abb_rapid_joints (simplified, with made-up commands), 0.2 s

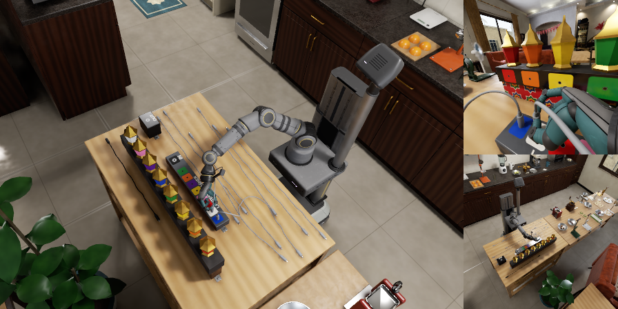R joints 36 53 45 69 28 41 -20, 647 69 73, -8 76 -65, 99 10 1, 2, tips 15 27 91, 23 46 92, 6 37 53. Torso joints 415. Base. Camera 1065 677 1444, -38 -46 -80, -82 58 5
MoveAbsJ [36.4,52.6,44.7,69.3,27.6,41.3,-20.0], v10, fine, tool0;
g_MoveTo 1.5;
Set_thumb [14.7,27.5,90.6];
Set_index [22.8,45.8,91.7];
Set_middle [5.5,37.4,52.8];
Set_torso [414.9];
Set_base [0.0,0.0,0.0];

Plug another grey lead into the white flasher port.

MoveAbsJ [34.9,51.6,43.0,68.8,26.2,41.8,-18.2], v40, fine, tool0;
g_MoveTo 0.0;
Set_thumb [17.2,32.5,88.1];
Set_index [16.8,41.3,88.2];
Set_middle [5.5,36.9,53.1];
Set_base [0.0,-0.2,0.0];
